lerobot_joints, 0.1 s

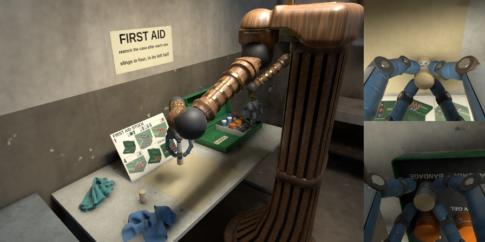R joints 89 82 -139 118 49 -60 13, 360 -522 868, -3 -14 -99, 82 56 -10, 46, tips 0 -32 179, 33 0 179, 0 33 179, -32 0 179. L joints 87 72 -118 131 58 -82 -2, 423 364 990, 0 0 -100, -61 79 0, 28, tips 0 23 178, 24 0 178, 0 -24 178, -24 0 178. Torso joints 529. Base. Camera -291 1266 1678, 56 -73 -40, -81 -59 -5
{"right_j1.pos": 89.2, "right_j2.pos": 82.2, "right_j3.pos": -138.8, "right_j4.pos": 117.6, "right_j5.pos": 49.2, "right_j6.pos": -59.8, "right_j7.pos": 12.5, "right_grip.pos": 23, "right_thumb_x.pos": 0.0, "right_thumb_y.pos": -32.0, "right_thumb_z.pos": 178.7, "right_index_x.pos": 32.5, "right_index_y.pos": 0.2, "right_index_z.pos": 178.6, "right_middle_x.pos": 0.0, "right_middle_y.pos": 33.4, "right_middle_z.pos": 178.9, "right_ring_x.pos": -32.2, "right_ring_y.pos": 0.4, "right_ring_z.pos": 178.6, "left_j1.pos": 87.4, "left_j2.pos": 71.7, "left_j3.pos": -118.1, "left_j4.pos": 131.4, "left_j5.pos": 57.5, "left_j6.pos": -82.5, "left_j7.pos": -1.5, "left_grip.pos": 14, "left_thumb_x.pos": 0.0, "left_thumb_y.pos": 22.9, "left_thumb_z.pos": 178.1, "left_index_x.pos": 23.6, "left_index_y.pos": -0.3, "left_index_z.pos": 177.8, "left_middle_x.pos": -0.1, "left_middle_y.pos": -24.4, "left_middle_z.pos": 177.8, "left_ring_x.pos": -24.4, "left_ring_y.pos": 0.0, "left_ring_z.pos": 177.7, "t1.pos": 529.0, "forward.pos": 0.0, "left.pos": 0.0, "turn_left.pos": 0.0}

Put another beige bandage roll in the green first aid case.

{"right_j1.pos": 89.3, "right_j2.pos": 82.6, "right_j3.pos": -138.6, "right_j4.pos": 118.1, "right_j5.pos": 49.4, "right_j6.pos": -60.0, "right_j7.pos": 12.5, "right_grip.pos": 23, "right_thumb_x.pos": 0.0, "right_thumb_y.pos": -32.0, "right_thumb_z.pos": 178.4, "right_index_x.pos": 32.9, "right_index_y.pos": 0.6, "right_index_z.pos": 178.6, "right_middle_x.pos": 0.0, "right_middle_y.pos": 33.0, "right_middle_z.pos": 178.9, "right_ring_x.pos": -32.5, "right_ring_y.pos": 0.4, "right_ring_z.pos": 178.6, "left_j1.pos": 87.4, "left_j2.pos": 71.7, "left_j3.pos": -118.1, "left_j4.pos": 131.4, "left_j5.pos": 57.5, "left_j6.pos": -82.5, "left_j7.pos": -1.5, "left_grip.pos": 7, "left_thumb_x.pos": 0.0, "left_thumb_y.pos": 14.8, "left_thumb_z.pos": 174.1, "left_index_x.pos": 11.7, "left_index_y.pos": -0.4, "left_index_z.pos": 171.8, "left_middle_x.pos": -1.7, "left_middle_y.pos": -10.3, "left_middle_z.pos": 170.8, "left_ring_x.pos": -12.0, "left_ring_y.pos": -0.8, "left_ring_z.pos": 171.6, "t1.pos": 529.1, "forward.pos": 0.0, "left.pos": 0.1, "turn_left.pos": 0.0}
